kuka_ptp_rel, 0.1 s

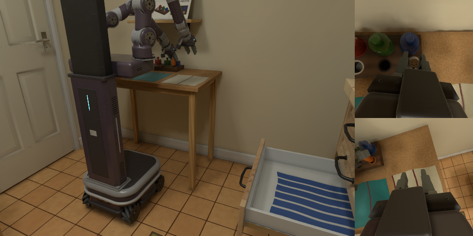R joints 22 5 22 127 -44 -17 29, 451 -301 954, 64 -4 -77, -7 -100 -1, 38. L joints -30 56 -2 85 98 -12 -83, 619 -86 871, 63 -13 -76, -20 -98 0, 31. Torso joints 648. Base. Camera -1068 -939 1167, 83 41 -38, 44 -90 -2

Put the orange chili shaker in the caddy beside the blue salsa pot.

L: GRIP(27.6)
